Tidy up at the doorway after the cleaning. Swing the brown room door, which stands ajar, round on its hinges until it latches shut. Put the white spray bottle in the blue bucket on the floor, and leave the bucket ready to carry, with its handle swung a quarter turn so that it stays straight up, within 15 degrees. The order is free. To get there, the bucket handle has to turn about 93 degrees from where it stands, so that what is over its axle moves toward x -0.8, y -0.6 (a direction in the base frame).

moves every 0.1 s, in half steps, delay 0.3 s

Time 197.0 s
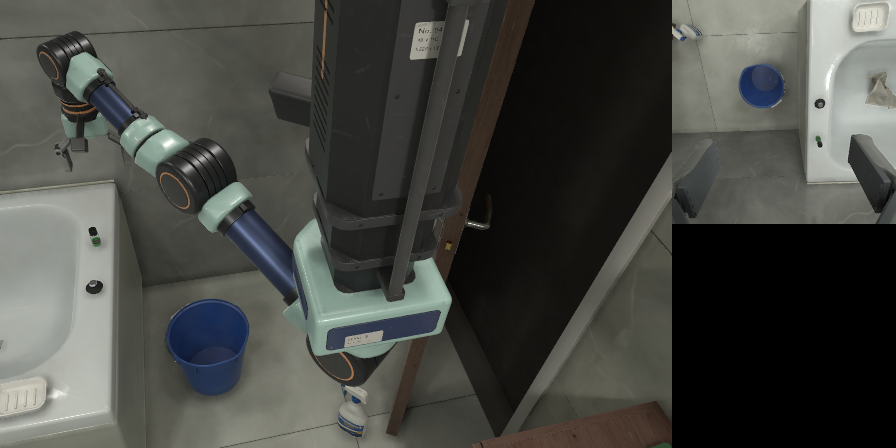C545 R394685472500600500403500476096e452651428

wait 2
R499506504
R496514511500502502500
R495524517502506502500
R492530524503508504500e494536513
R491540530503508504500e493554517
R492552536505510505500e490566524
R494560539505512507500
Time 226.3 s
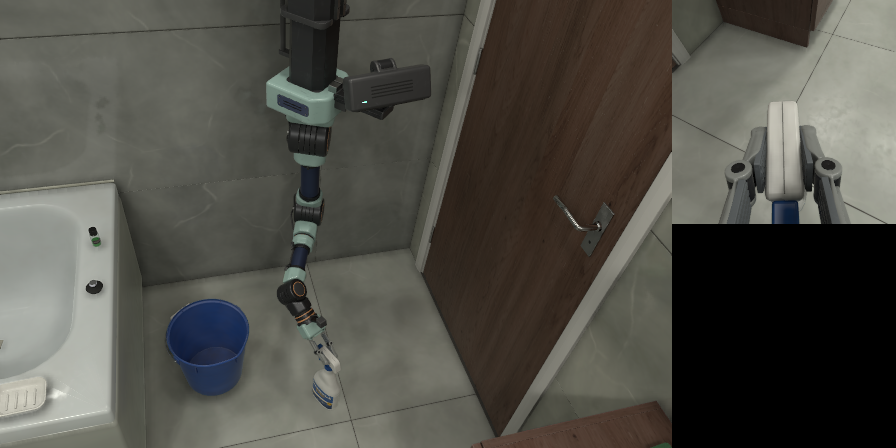C545 R514886498550560437421500438024e500835608

R422428529495532497500
R420428532494530499500
R420432530494530499500
R419432528496532499500
R417434528494532501500
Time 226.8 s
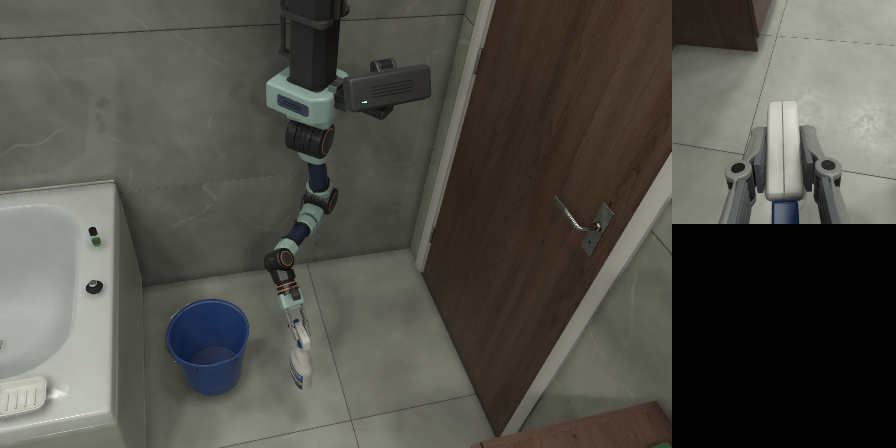C545 R492868507530559425407500463024e511832618

R415440528494532501500
R412448529494534501500
R403454528496536501500
R399470529496536501500
R395486530496536501500
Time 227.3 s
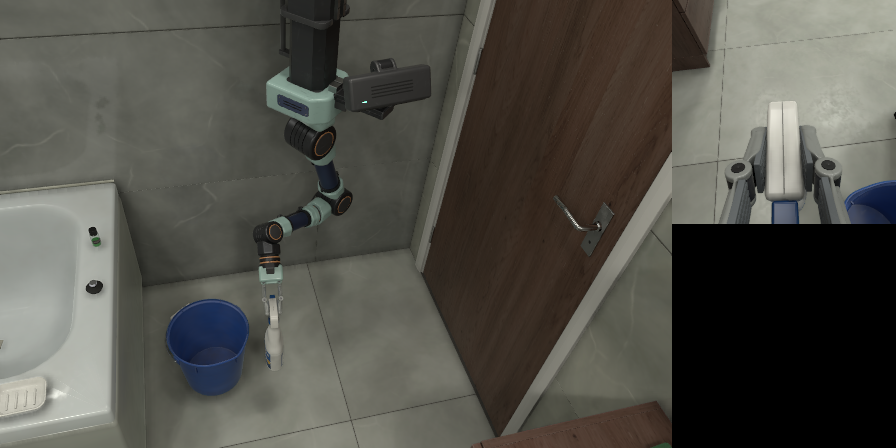C545 R469852516507559420400501492024e521830613

R394496532496536503500
R397498537498536502500
R400498543498538500500
R404498544498536502500
R411498547498536502500
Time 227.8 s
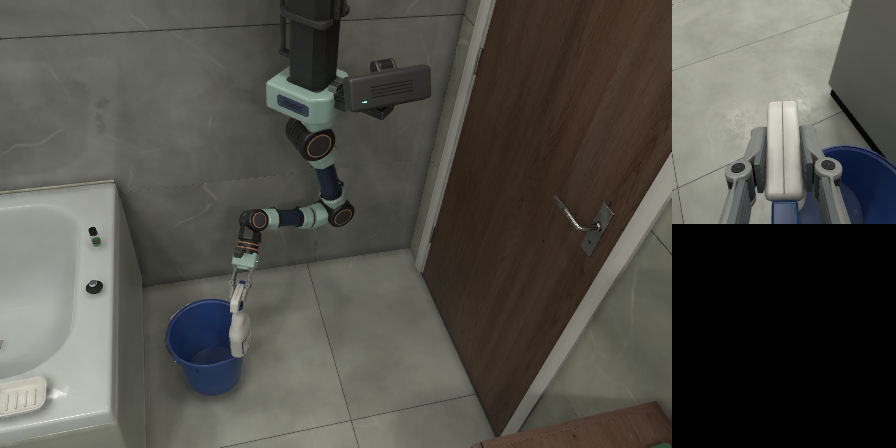C545 R442849525480558421403500525024e520833602

R420498546498532500500
R441498536498526500500
R459496523500518502500
R480496512
R490496504498502500500
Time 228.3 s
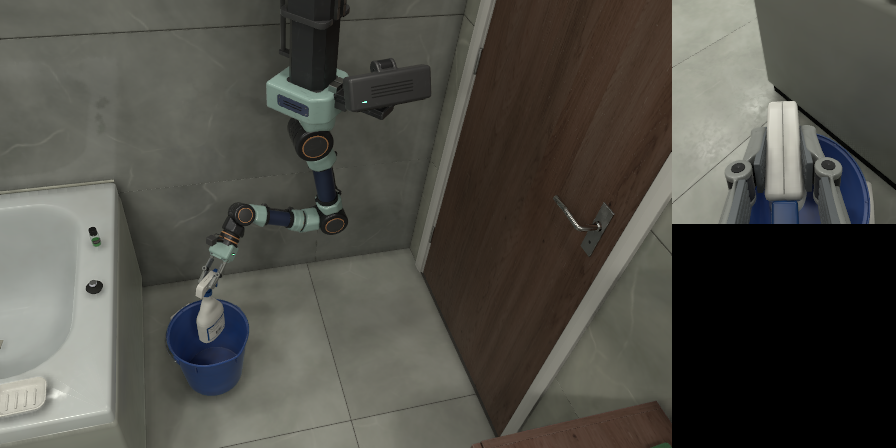C545 R420849536457558431415500553024e516834597

hold
hold
R500514500
R500534500
R502558500
